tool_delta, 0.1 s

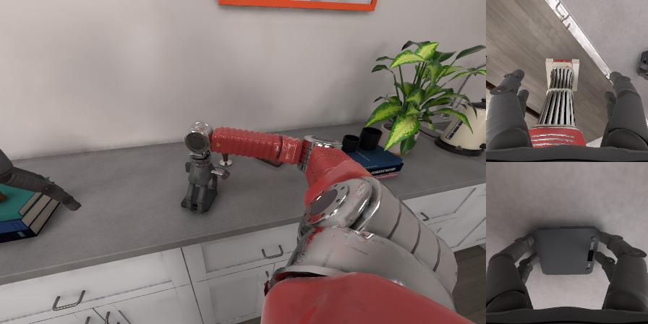R -136 481 499, -7 100 2, -25 0 -97, 93, tips 18 -55 147, 18 54 146, -18 54 147, -18 -55 147. L -347 249 189, 0 100 0, 52 0 86, 126, tips 18 74 147, 18 -74 147, -18 -74 147, -18 74 147. Camera 1406, 0 55 83, 100 0 0

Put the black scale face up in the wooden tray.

R500498493500500500485t500536496i500444488m500443486r500559486 L500500500
